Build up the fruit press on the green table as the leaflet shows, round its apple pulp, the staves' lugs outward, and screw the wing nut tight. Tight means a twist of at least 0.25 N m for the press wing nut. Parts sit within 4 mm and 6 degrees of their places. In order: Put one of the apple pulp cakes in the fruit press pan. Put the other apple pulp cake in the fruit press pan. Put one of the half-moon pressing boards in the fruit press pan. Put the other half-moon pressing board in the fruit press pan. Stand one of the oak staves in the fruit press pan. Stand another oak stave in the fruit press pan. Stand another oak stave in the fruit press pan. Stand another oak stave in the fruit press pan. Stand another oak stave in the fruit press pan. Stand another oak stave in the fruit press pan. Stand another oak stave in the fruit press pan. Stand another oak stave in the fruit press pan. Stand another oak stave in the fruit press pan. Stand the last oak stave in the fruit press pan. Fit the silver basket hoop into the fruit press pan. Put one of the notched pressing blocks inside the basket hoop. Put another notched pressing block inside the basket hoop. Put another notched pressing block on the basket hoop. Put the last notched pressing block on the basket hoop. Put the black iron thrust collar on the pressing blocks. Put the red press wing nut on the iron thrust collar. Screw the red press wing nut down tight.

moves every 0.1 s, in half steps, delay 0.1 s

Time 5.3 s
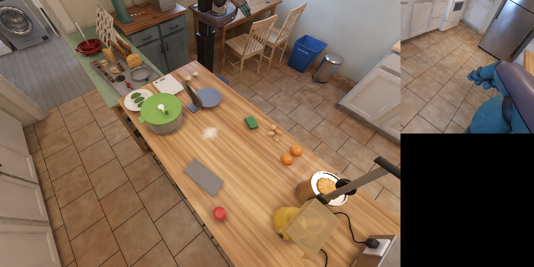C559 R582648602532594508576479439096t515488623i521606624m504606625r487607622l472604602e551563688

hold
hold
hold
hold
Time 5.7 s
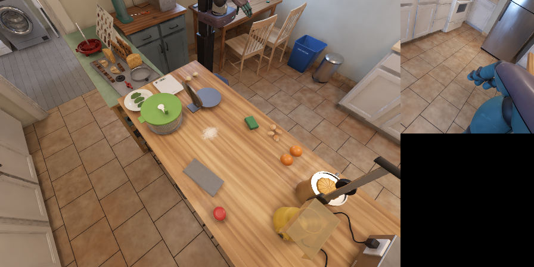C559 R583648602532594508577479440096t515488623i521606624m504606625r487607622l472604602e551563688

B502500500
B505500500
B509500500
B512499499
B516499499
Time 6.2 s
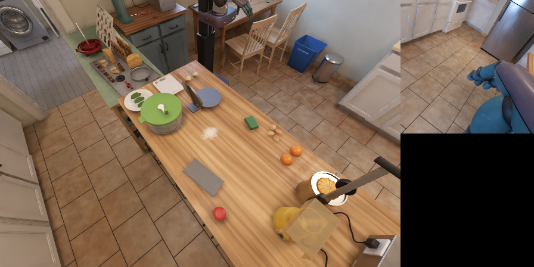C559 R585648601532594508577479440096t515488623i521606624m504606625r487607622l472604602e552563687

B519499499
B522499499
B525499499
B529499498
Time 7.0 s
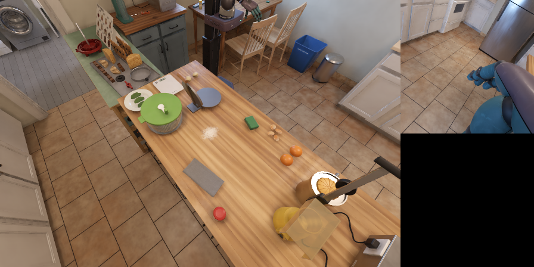C559 R599648585532594508577479439096t515488623i521606624m504606625r487607622l472604602e568563671

B544498497
B546498497
B549498497
B552498497
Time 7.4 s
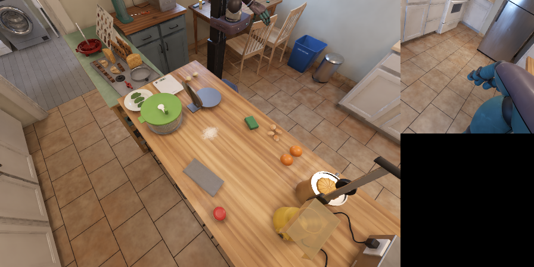C559 R614648569532594507576479439096t515488623i521606624m504606625r487607622l472604602e585563653

B554498497
B556497497
B559497497
B561497496
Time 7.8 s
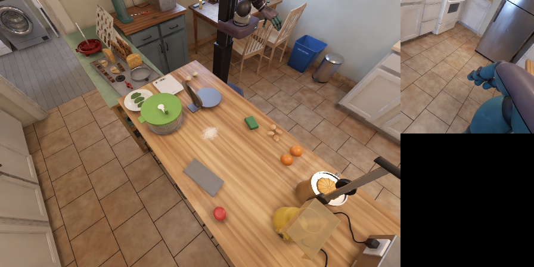C559 R629648550532594507575479438096t515488623i521606624m504606625r487607622l472604602e602563634

B563497496
B565497496
B566497496
B567497496
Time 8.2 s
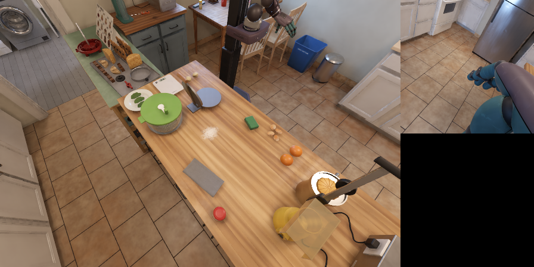C559 R645648532532594507575479437096t515488623i521606624m504606625r487607622l472604602e616563619

B569497496
B571497496
B572497496
B573496495
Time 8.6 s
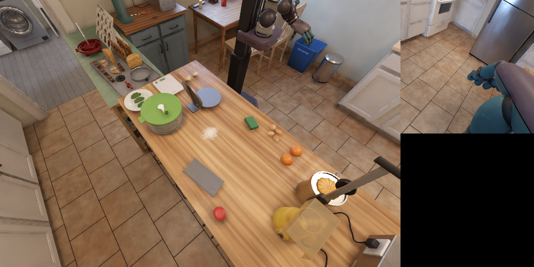C559 R665648509532594506574479436096t515488623i521606624m504606625r487607622l472604602e637563596

B574496495
B574497496
B574497496
B575496495
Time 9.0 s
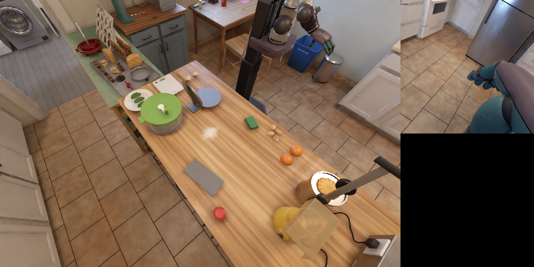C559 R685648483532594506573479435096t515488623i521606624m504606625r487607622l472604602e658563571

B576496495
B575497496
B575497496
B575496495
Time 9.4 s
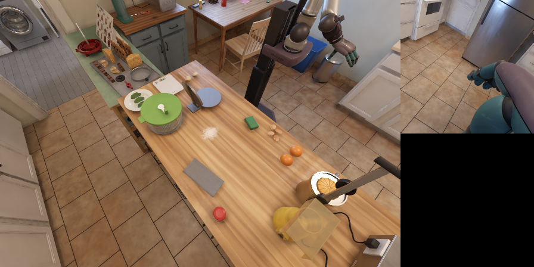C559 R708648454532594506572479434096t515488623i521606624m504606625r487607622l472604602e685563539

B575496495
B574496496
B573497496
B572497496
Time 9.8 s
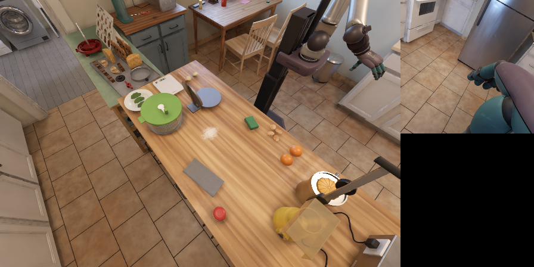C559 R728648428532594505571479433096t515488623i521606624m504606625r487607622l472604602e706563513

B571497496
B570497496
B569497495
B568496496
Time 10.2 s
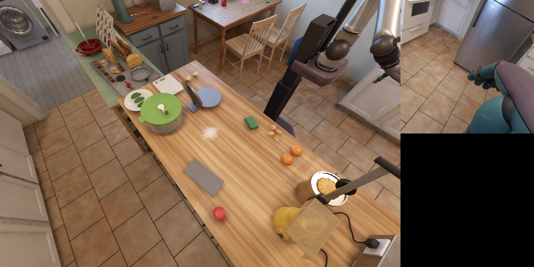C559 R744648406533594505570479432096t515488623i521606624m504606625r487607622l472604602e721563495

B566497496
B564497496
B562497496
B560497497
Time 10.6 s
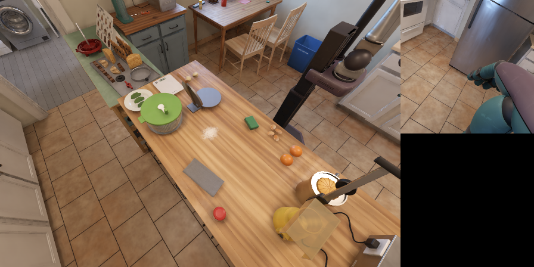C559 R763648379533594504569479431096t515488623i521606624m504606625r487607622l472604602e743563466

B558497497
B556497496
B553498496
B550498497
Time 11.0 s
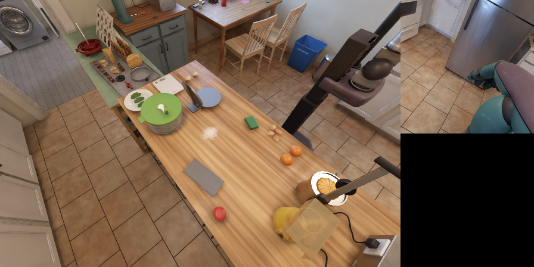C559 R776648361533594504569479430096t515488623i521606624m504606625r487607622l472604602e755563450

B548498498
B546498498
B543498497
B540498497
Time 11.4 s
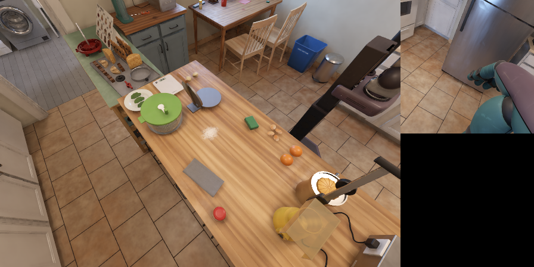C559 R790648341533594504568479430096t515488623i521606624m504606625r487607622l472604602e771563429

B537498498
B534499498
B530499498
B527499498
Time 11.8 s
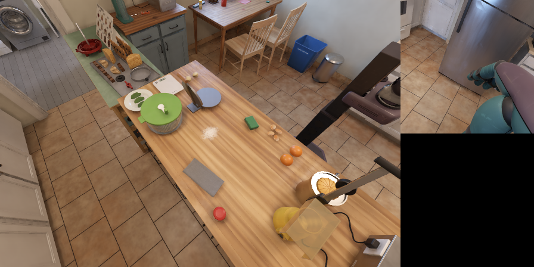C559 R798648328533594503568479429096t515488623i521606624m504606625r487607622l472604602e780563417

B524499499
B521499499
B518499499
B515499499
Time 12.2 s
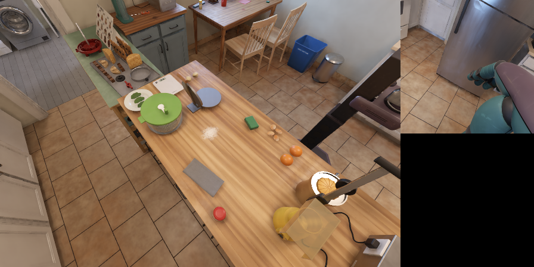C559 R804648321533594503567479429096t515488623i521606624m504606625r487607622l472604602e784563411

B511499499
B507500499
B504500500
B502501499
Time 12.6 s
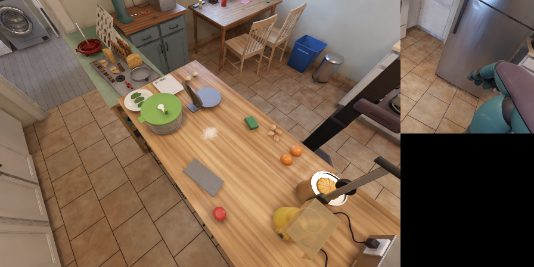C559 R806648316533594503567479429096t515488623i521606624m504606625r487607622l472604602e787563406

B503503496
B507505492
B512508488
B517512483
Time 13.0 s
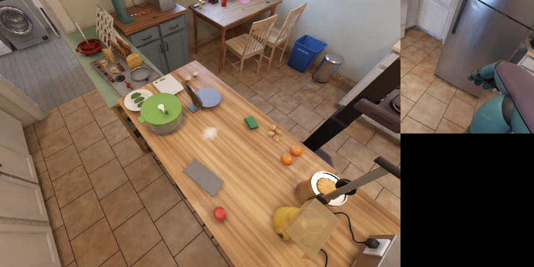C559 R807648316533594503566479428096t515488623i521606624m504606625r487607622l472604602e789563405

B521515478
B524518474
B528520470
B532523466
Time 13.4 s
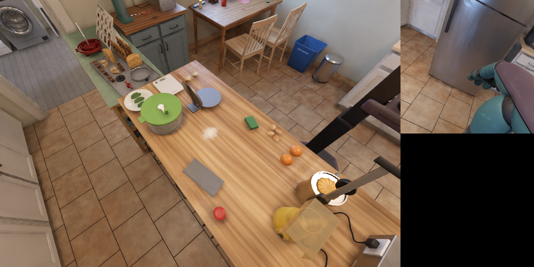C559 R811648310533594501562479424096t515488623i521606624m504606625r487607622l472604602e799563401

B536525462
B539527459
B542529455
B546532452
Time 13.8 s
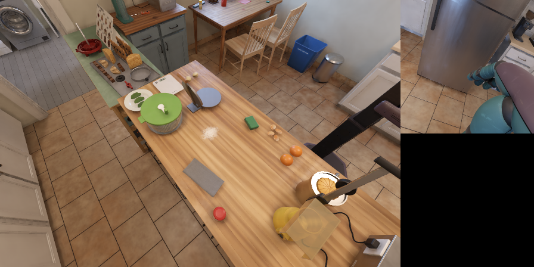C559 R818648300533594497552479418096t515488623i521606624m504606625r487607622l472604602e817563391

B549533449
B551535447
B553536444
B555537442
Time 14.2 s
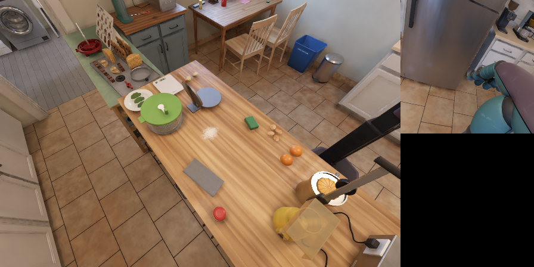C559 R826648283532594491537479410096t515488623i521606624m504606625r487607622l472604602e844563371

B557538441
B558539439
B560540438
B561541437
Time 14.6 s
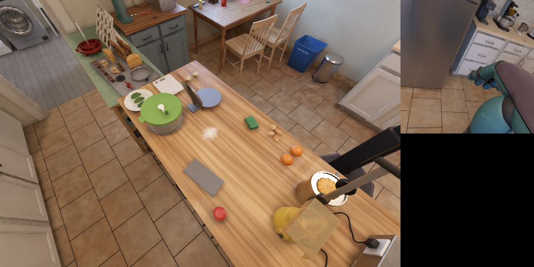C559 R831648264530594485520479404096t515488623i521606624m504606625r487607622l472604602e865563346

B561541436
B561540436
B561540437
B560540437
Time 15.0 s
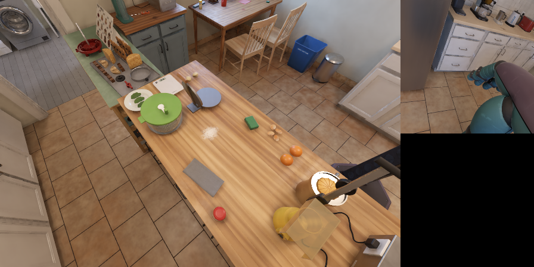C559 R833648243526594480501479402096t515488623i521606624m504606625r487607622l472604602e882563317

B559540438
B558539439
B557539441
B555538442
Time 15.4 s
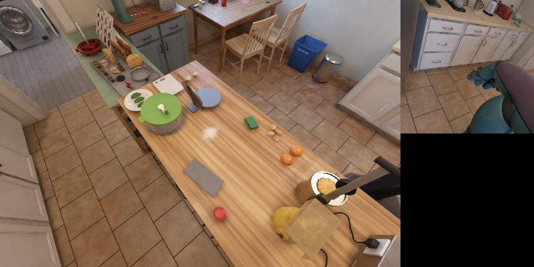C559 R830648222522594475482479404096t515488623i521606624m504606625r487607622l472604602e892563287

B553536444
B551534447
B549533450
B546531452
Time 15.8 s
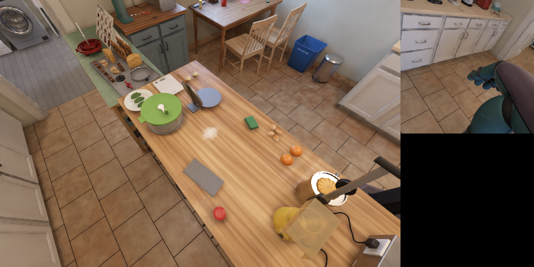C559 R825648207518594472468479408096t515488623i521606624m504606625r487607622l472604602e896563265

B542529455
B538527459
B535525462
B532523466
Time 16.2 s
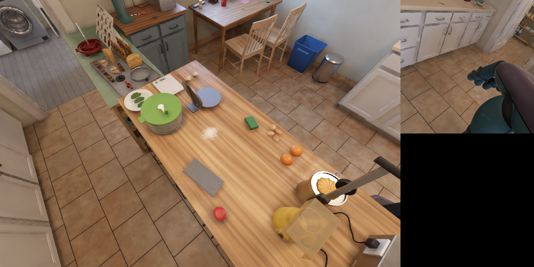C559 R819648193514594470455479413096t515488623i521606624m504606625r487607622l472604602e897563241

B528520470
B524517474
B520514479
B516512483
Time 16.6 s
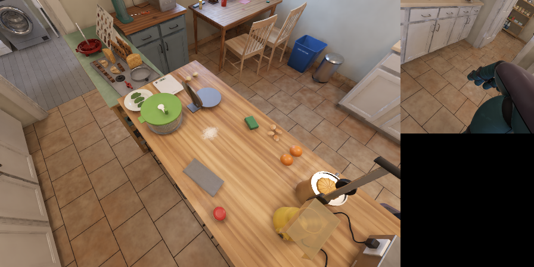C559 R813648184511594469447479418096t515488623i521606624m504606625r487607622l472604602e895563222

B512509487
B508506492
hold
hold
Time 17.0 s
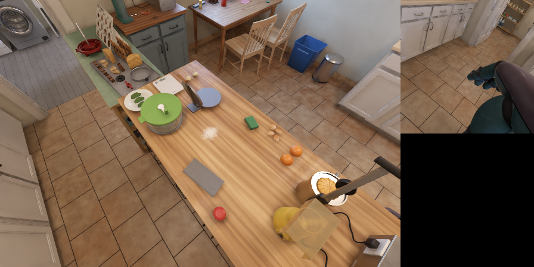C559 R811648181510594469444479420096t515488623i521606624m504606625r487607622l472604602e895563218

hold
B501500500
B503501499
B507502499
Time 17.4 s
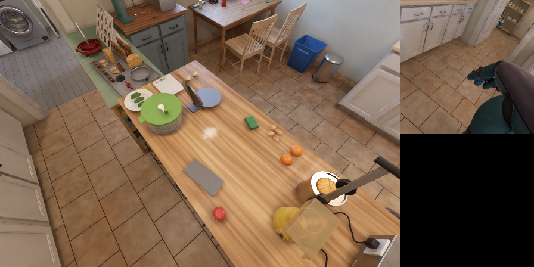C559 R811648181510594468444479420096t515488623i521606624m504606625r487607622l472604602e895563218

B511502499
B515503498
B519504497
B523504497
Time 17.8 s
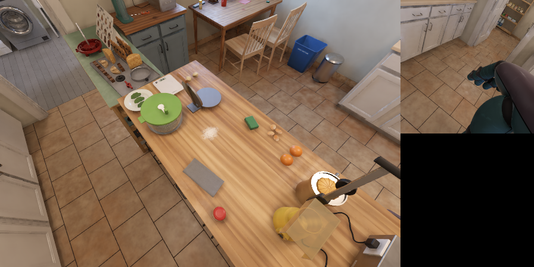C559 R808648178510594468444479420096t515488623i521606624m504606625r487607622l472604602e892563214

B526505497
B529506496
B533507495
B537507495
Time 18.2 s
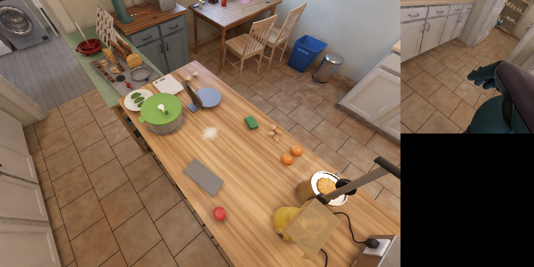C559 R801648167509594468443479421096t515488623i521606624m504606625r487607622l472604602e885563200

B541508494
B544508494
B546509494
B549510493
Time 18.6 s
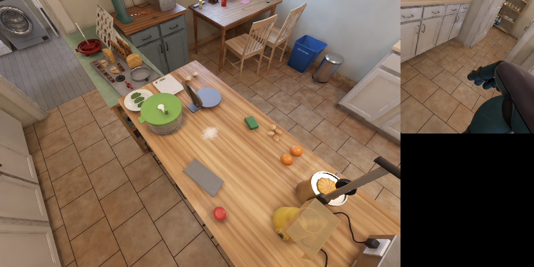C559 R792648154509594468441479422096t515488623i521606624m504606625r487607622l472604602e877563188

B552510492
B555510492
B558511492
B561512492
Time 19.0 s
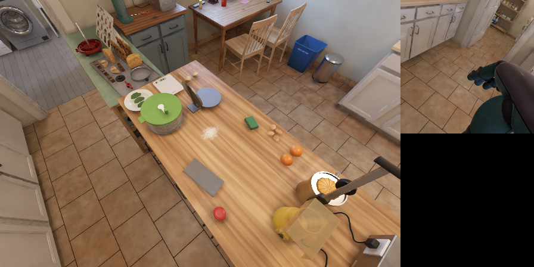C559 R777648134508594468439479423096t515488623i521606624m504606625r487607622l472604602e861563162

B562512492
B564512491
B566512491
B568513491
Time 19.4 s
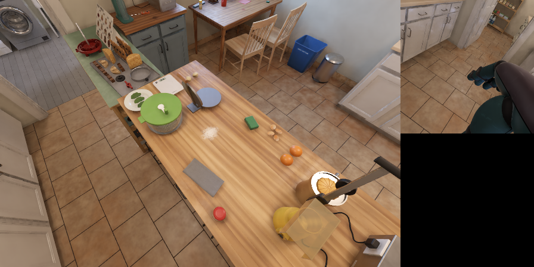C559 R760648112507594468437479425096t515488623i521606624m504606625r487607622l472604602e845563138

B569513491
B571513490
B572514490
B572514490
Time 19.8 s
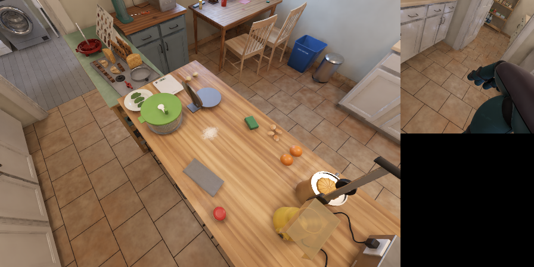C559 R741648089506594468435479427096t515488623i521606624m504606625r487607622l472604602e826563112

B572514490
B573514490
B574514490
B574514490
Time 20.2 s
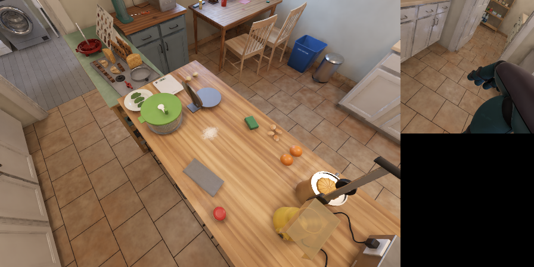C559 R723648068505594467433479429096t515488623i521606624m504606625r487607622l472604602e811563092

B573514490
B573513490
B572513490
B571513490
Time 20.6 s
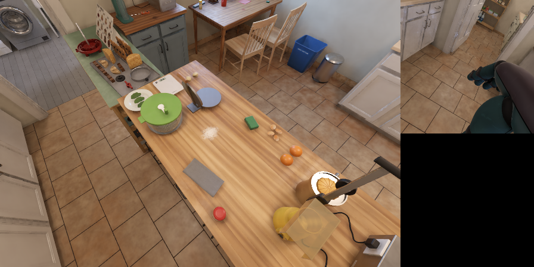C559 R701648044504594467431479431096t515488623i521606624m504606625r487607622l472604602e790563066

B570514490
B569513490
B567513491
B566513491
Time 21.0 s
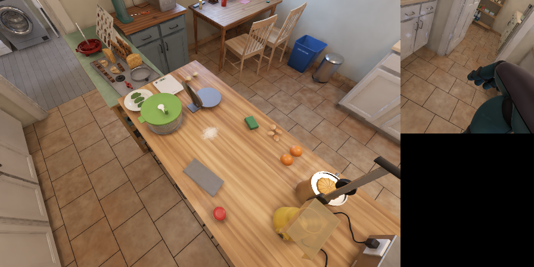C559 R677648020503594467429479433096t515488623i521606624m504606625r487607622l472604602e764563036

B564512491
B562512491
B559511492
B557511492
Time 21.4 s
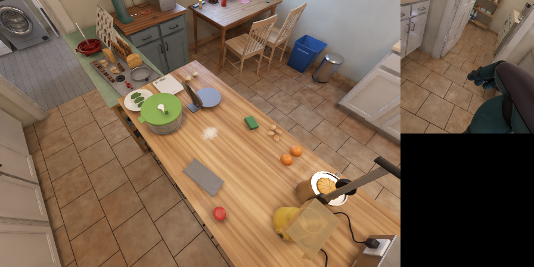C559 R657648001502594467427479435096t515488623i521606624m504606625r487607622l472604602e745563015

B555510493
B552510493
B549510493
B545509493
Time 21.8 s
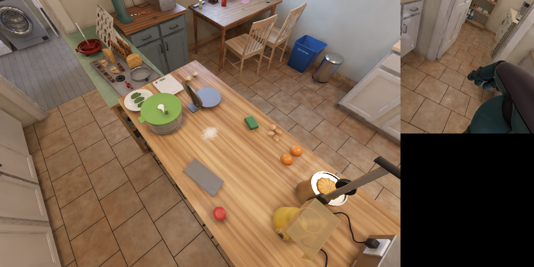C559 R641648000502594467426479436096t515488623i521606624m504606625r487607622l472604602e732563001

B542508494
B539507495
B536507495
B533507496
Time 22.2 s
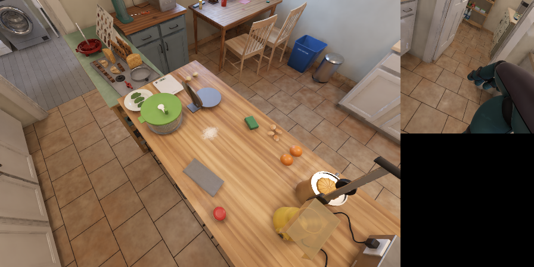C559 R628648000501594467424479438096t515488623i521606624m504606625r487607622l472604602e718563000

B529506496
B525505497
B521504497
B518503497
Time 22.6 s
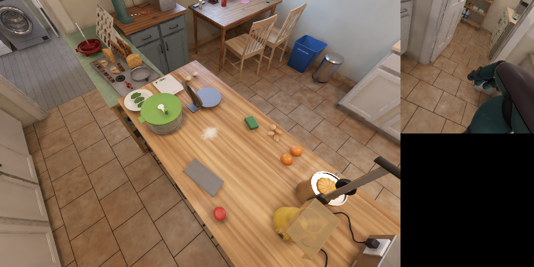C559 R618648000501594467424479439096t515488623i521606624m504606625r487607622l472604602e709563000

B514503498
B510502499
B506501499
hold
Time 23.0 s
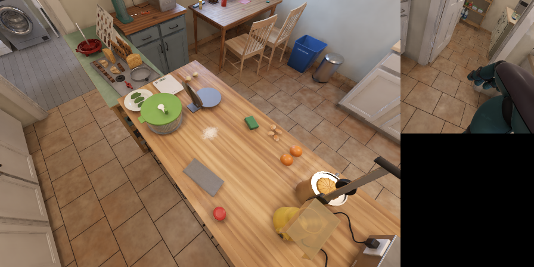C559 R613648000500594467423479439096t515488623i521606624m504606625r487607622l472604602e704563000

B502501496
B505502491
B509503484
B513504477
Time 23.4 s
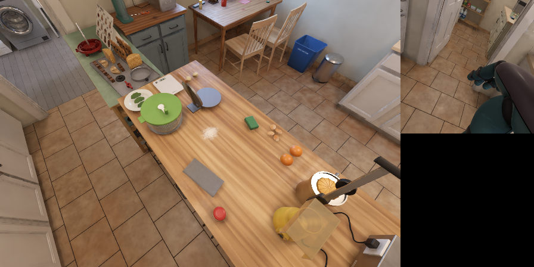C559 R612648000500594467423479440096t515488623i521606624m504606625r487607622l472604602e703563000

B517505471
B521506465
B524507459
B527507453
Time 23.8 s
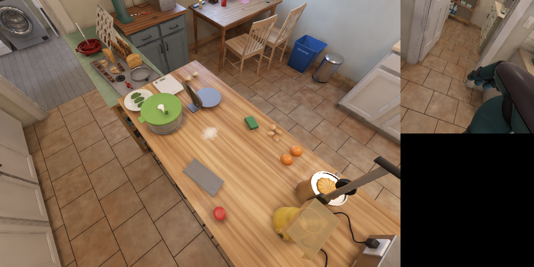C559 R603648000496594467417479449096t515488623i521606624m504606625r487607622l472604602e693563000

B529508448
B532509443
B535510439
B538510435
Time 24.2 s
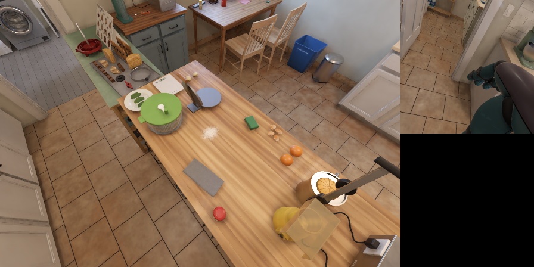C559 R592648000492594468410479461096t515488623i521606624m504606625r487607622l472604602e683563000

B541510430
B543510427
B544511424
B545511421
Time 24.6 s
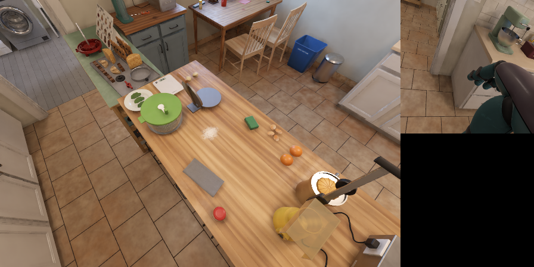C559 R577648000485594471404479481096t515488623i521606624m504606625r487607622l472604602e663563000

B546512419
B547512418
B548512417
B549511417
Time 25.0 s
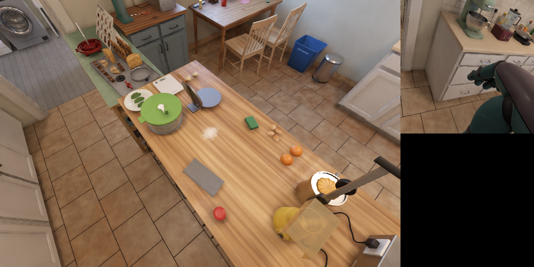C559 R564648000478594475402479505096t515488623i521606624m504606625r487607622l472604602e640563000

B549512417
B548512417
B547512418
B546511419
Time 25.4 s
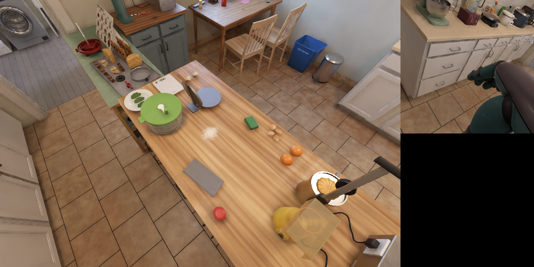C559 R554648020473594481407479529096t515488623i521606624m504606625r487607622l472604602e614563000

B545511421
B544511424
B543511427
B540510430
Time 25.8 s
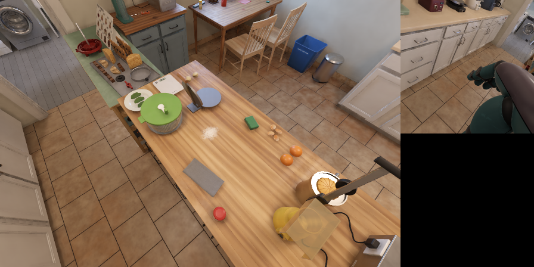C559 R551648042469594488417479551096t515488623i521606624m504606625r487607622l472604602e592563000

B538510434
B535509438
B533509443
B530508448
